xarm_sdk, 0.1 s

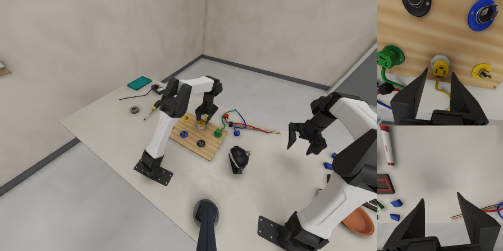R 398 -297 117, -2 -2 -100, -2 100 -2, 75. L 434 186 53, 1 1 -100, 15 99 1, 54. Camera -90 33 642, 59 28 -76, 42 -91 0
right.set_servo_cartesian([398.4, -297.3, 116.7, -179.0, -1.3, -178.8])
right.set_gripper_position(850)
left.set_servo_cartesian([434.4, 185.7, 53.4, 179.6, 0.4, 171.4])
left.set_gripper_position(617)

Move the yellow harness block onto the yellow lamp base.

left.set_servo_cartesian([434.5, 186.6, 38.8, 179.5, 0.5, 171.4])
